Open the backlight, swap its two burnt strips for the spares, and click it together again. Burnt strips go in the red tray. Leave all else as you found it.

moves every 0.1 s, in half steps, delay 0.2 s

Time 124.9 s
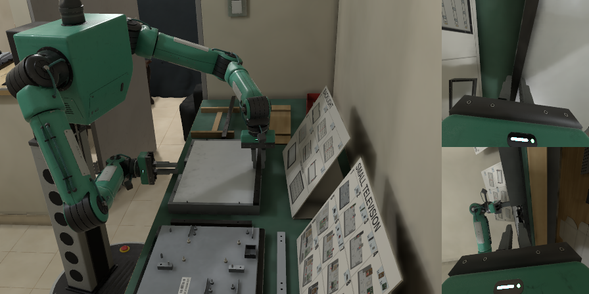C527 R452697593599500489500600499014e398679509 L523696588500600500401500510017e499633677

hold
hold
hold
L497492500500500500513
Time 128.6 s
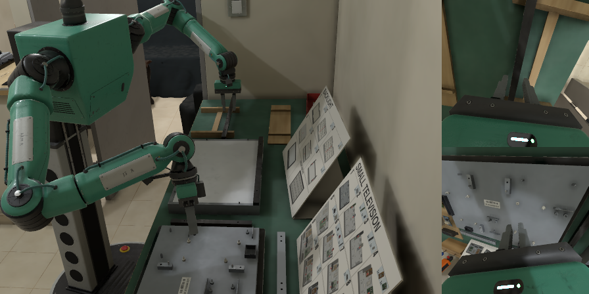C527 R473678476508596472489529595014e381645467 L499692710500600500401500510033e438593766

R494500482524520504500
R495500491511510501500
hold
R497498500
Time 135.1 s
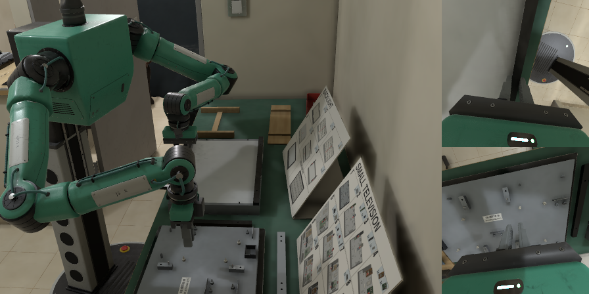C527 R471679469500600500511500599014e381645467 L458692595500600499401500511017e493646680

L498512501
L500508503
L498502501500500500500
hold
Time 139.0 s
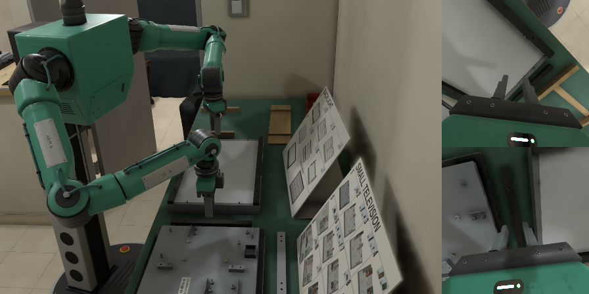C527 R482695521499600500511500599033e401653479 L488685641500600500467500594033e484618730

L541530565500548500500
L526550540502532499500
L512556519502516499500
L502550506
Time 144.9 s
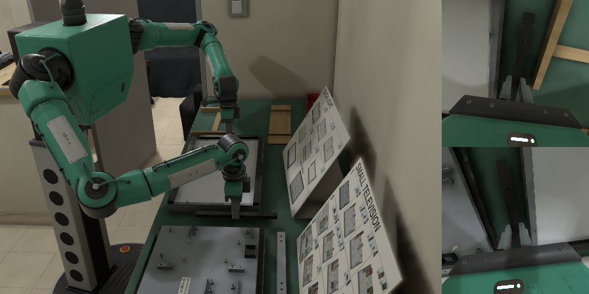C527 R501699524500600500510500599017e415654489 L498700658499600500511500599017e474616742

R421478552e467514487 L486470443
R421496552 L486486437
R442500536 L489496450
R468502520 L495500474499500498500
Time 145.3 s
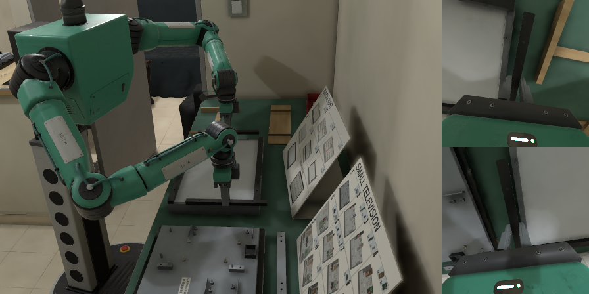C527 R492691530500600499511501599017e412653486 L497692652499600500510500599017e477615739

R487500510
hold
hold
hold
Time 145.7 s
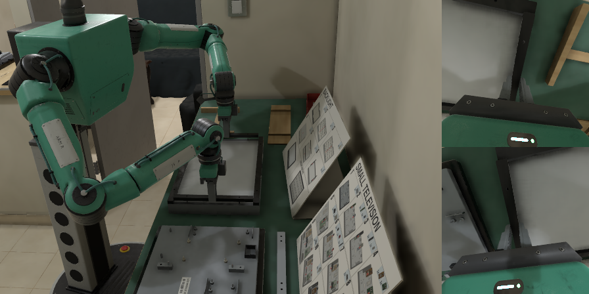C527 R484691535500600500511500599017e408656486 L496692645500600500510500599017e481617734

R499498498502500499500
R497498500
hold
hold
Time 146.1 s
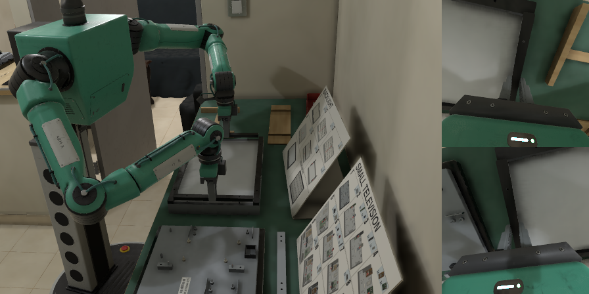C527 R484691535500600500511500599017e408656486 L496692645500600500511500599017e481617734

hold
R497502500 L497506500
R496506501 L497512500
R497510502 L497516500
R498512501 L499514498
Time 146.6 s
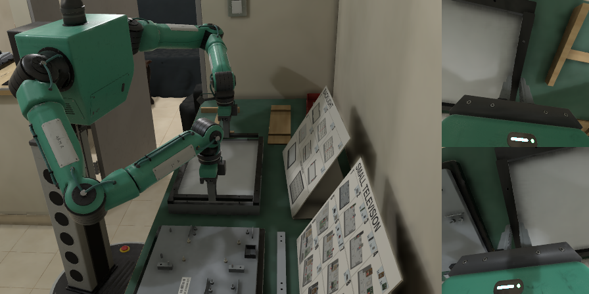C527 R484691535500600500511500599017e408656486 L496692645500600500511500599017e481617734

R497512500 L499508498
R497510500 L497502500
R497506500
hold
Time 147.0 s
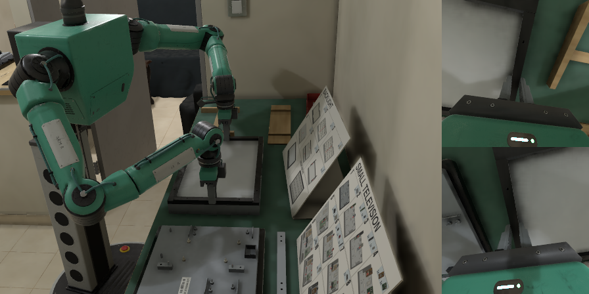C527 R484694536500600500511500599017e407657486 L496695645500600500510500599017e481618734

hold
R497514500 L497514500
R497526500 L497526500
R497528500 L497526500
hold
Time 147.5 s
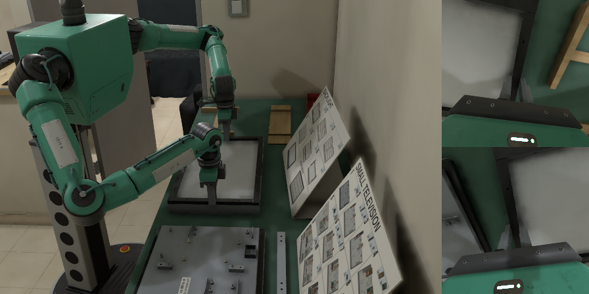C527 R484695536500600500511500599017e407657486 L496695645500600500510500599017e481618734

hold
R497510500 L497510500
R497496500 L497496500
R497494500 L497492500
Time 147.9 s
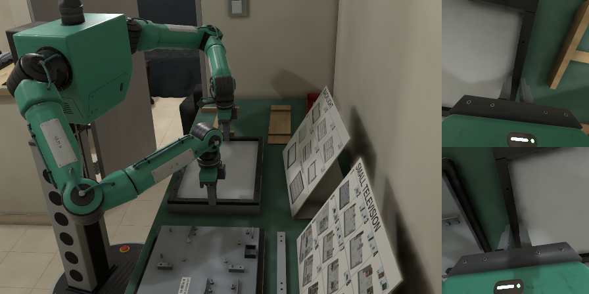C527 R484695536501600500511500599017e407657487 L496696645501600500510500599017e481619733

R497492500
hold
hold
R497492500500500500513 L497492500501500502513
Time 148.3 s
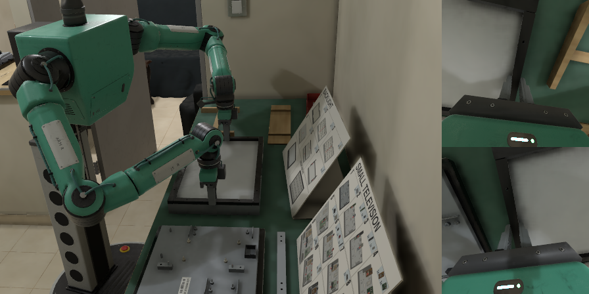C527 R484695536501600500511500599017e407657486 L496696645501600500510500599017e481619734

hold
hold
hold
R497502500
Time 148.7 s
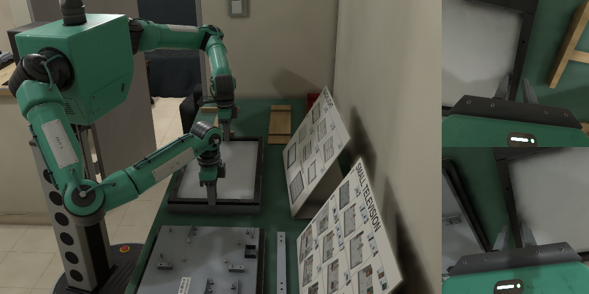C527 R484694536501600500511500599030e407657486 L496695645500600500510500599030e481618734

hold
hold
hold
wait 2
L497500500
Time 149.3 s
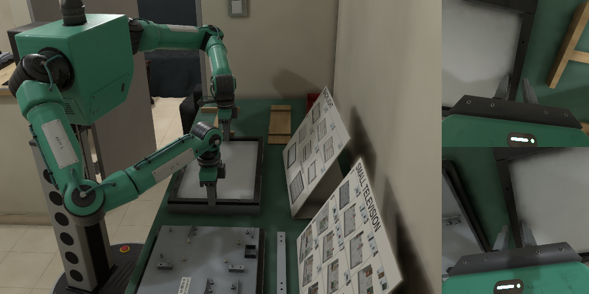C527 R484694536500600500511500599030e407657486 L496695645500600500510500599030e481618734

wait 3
R497470500e511480491 L497468500
R493442498500500500540e520452474 L492436503499500498540
R475420491500500500540e515424450 L482414519499500498540
R452418484500500500540e493412437 L468412540500500500540
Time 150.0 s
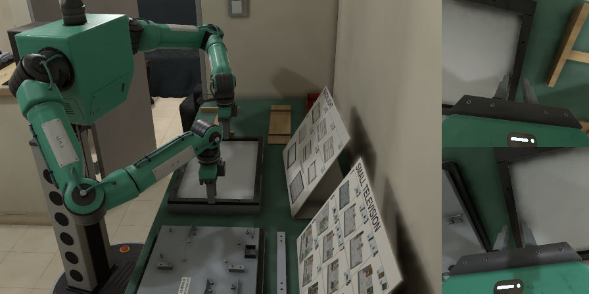C527 R484690536500600500511500599030e407656486 L496691645500600500510500599030e481618734

R424434465501500502540e457430435 L463426572501500502540
R404458448501500502539 L462450594501500502539
R397472443 L468468586
R403476444 L477478561
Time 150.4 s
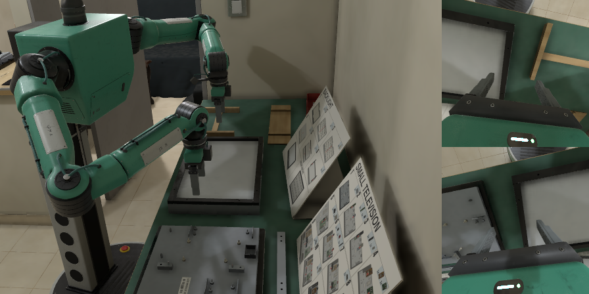C527 R472676530500600500511500599103e405640473 L490675656500600500510500599103e473609744

R423482454 L489490531
R447488468
R472494484
hold
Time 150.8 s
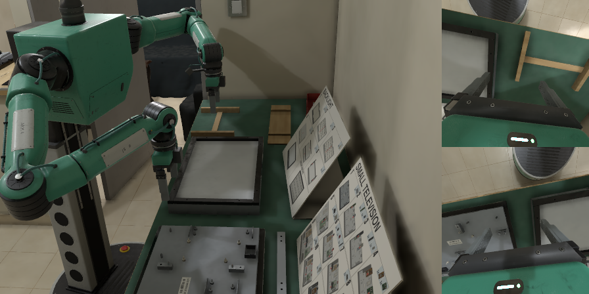C527 R454671520501600500511500599110e385633463 L486671667500600500511500599110e460603755

L498498501
hold
hold
hold
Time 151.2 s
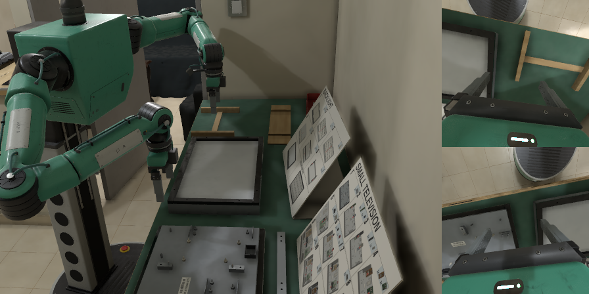C527 R452671519500600500511500599110e381632461 L486671667499600500510500599110e460603755

hold
R497500500
hold
hold
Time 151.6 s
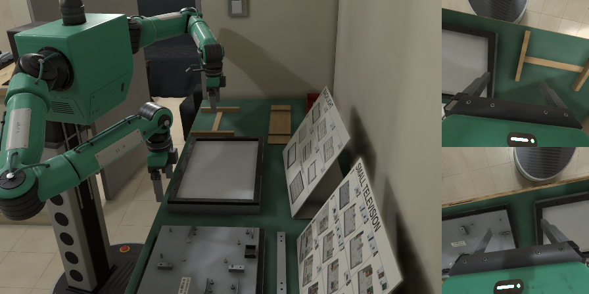C527 R452671519500600500511500599110e381632461 L486671667499600500510500599110e460603755

hold
hold
hold
hold
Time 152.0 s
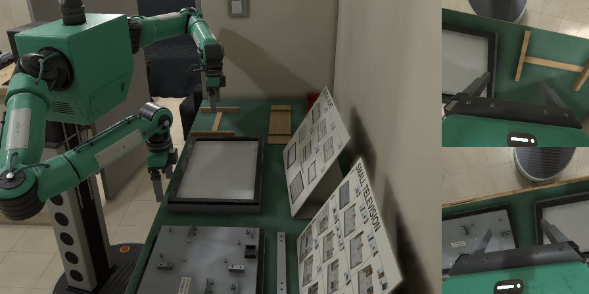C527 R452671519500600500511500599110e381632461 L486671667499600500510500599110e460603755

done
